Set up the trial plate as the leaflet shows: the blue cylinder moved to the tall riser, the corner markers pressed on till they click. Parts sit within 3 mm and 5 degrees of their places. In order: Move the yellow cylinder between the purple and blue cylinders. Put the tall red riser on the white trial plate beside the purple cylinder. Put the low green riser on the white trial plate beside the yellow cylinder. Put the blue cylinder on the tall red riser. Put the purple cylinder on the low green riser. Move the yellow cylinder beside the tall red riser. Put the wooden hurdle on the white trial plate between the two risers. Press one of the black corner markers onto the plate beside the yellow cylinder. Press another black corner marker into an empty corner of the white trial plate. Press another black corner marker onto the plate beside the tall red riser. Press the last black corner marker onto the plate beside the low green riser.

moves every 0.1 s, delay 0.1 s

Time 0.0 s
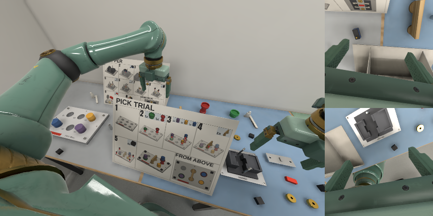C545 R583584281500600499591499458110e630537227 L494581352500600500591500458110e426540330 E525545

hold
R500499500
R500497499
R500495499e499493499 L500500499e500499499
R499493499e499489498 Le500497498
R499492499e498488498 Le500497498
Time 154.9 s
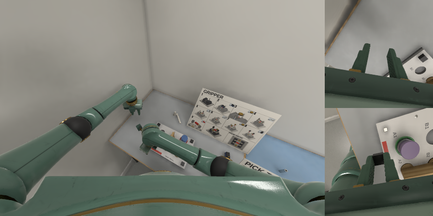C553 R481666302487599508550499586020e555613264 L456661356500600500600500499035e426591292 E500553

R489523521
R496518510501499501500
R500510503
hold
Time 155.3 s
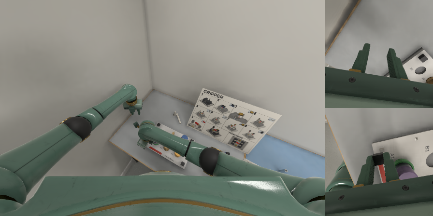C553 R477676310486599508547499588019e546608270 L456661356500600500600500499035e426591292 E500553

hold
hold
R500506502
R500511504
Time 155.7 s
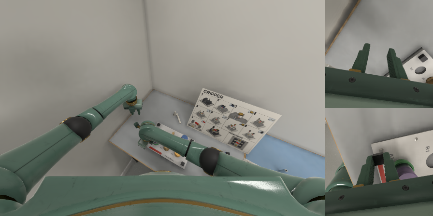C553 R477676310486599508548499588019e546608270 L456661356500600500600500499035e426591292 E500553

R500512505
R500511504
R500509501
R500508500
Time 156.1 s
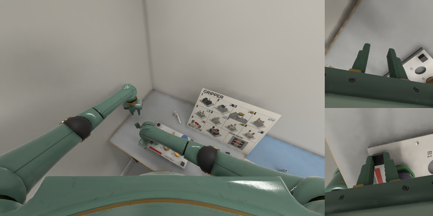C553 R477682312486599508548499588019e544607271 L456661356500600500600500499035e426591292 E500553

R500507499
R501508499
R501505499
hold
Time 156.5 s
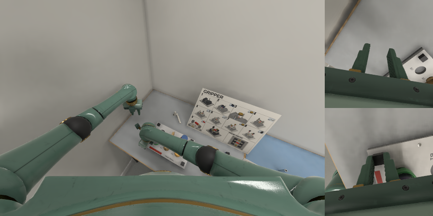C553 R476683312486599509548499588020e543607272 L456661357500600500600500499035e426591293 E500553

hold
R501502499499500500500
R502500499
hold
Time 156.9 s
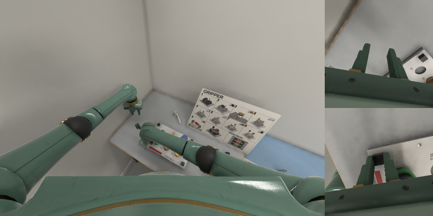C553 R477683312485599508548500588020e543607271 L456661356500600500600500499035e426591292 E500553

R501499499
hold
hold
R501499499500500500516
hold
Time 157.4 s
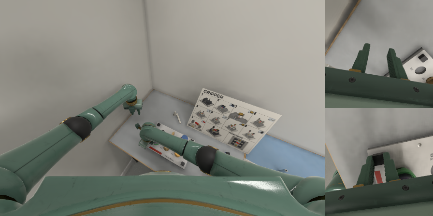C553 R477683312485599508548500588020e543607271 L456661356500600500600500499035e426591292 E500553

hold
hold
R500496500
R500488500
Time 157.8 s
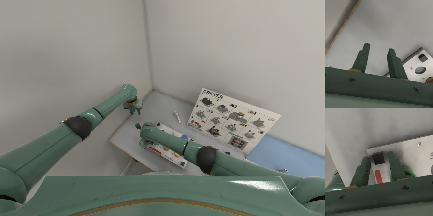C553 R477683312485599508548500588036e543607271 L456661356500600500600500499035e426591292 E500553

R503476500500500499504
R506463500
R512456499499500498518
R521455499498500496500e517501503
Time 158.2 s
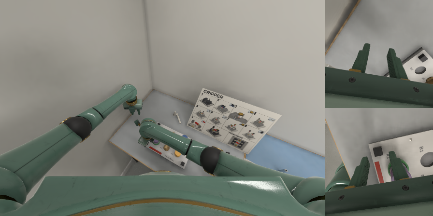C553 R478670312486599508548500588053e547608271 L456661356500600500600500499035e426591292 E500553

R528457498497500495519
R533459498496500494500
R535460498496500494503
R534462498497499494500e514498507
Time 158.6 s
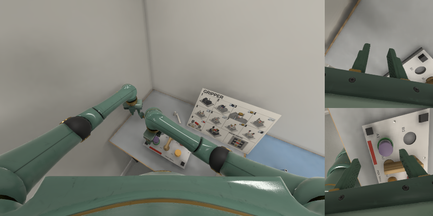C553 R491652311493600504548500588080e554609272 L456661356500600500600500499035e426591292 E500553

R530470499497499494500e519493515
R523483500497500495500e521489519
R514493499e516490515
R506498499
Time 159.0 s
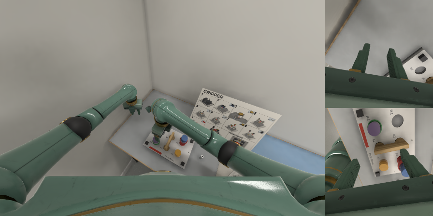C553 R502641311499600501548500588080e562607276 L456661356500600500600500499035e426591292 E500553

hold
hold
hold
hold
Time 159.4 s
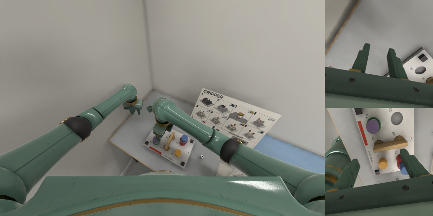C553 R503641311499600500548500588080e564605278 L456661356500600500600500499035e426591292 E500553

hold
hold
hold
hold
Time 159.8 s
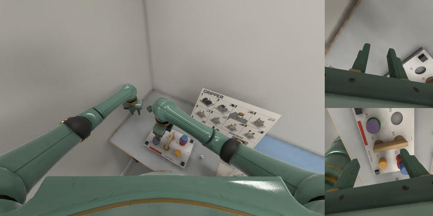C553 R503641311500600500548500588080e564605278 L456661356500600500600500499035e426591292 E500553

hold
hold
hold
hold
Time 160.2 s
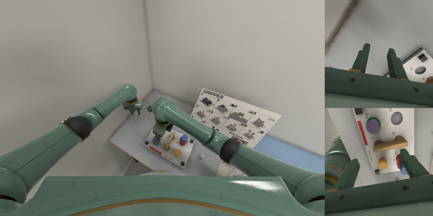C553 R503641311500600500548500588080e564605278 L456661356500600500600500499035e426591292 E500553

done
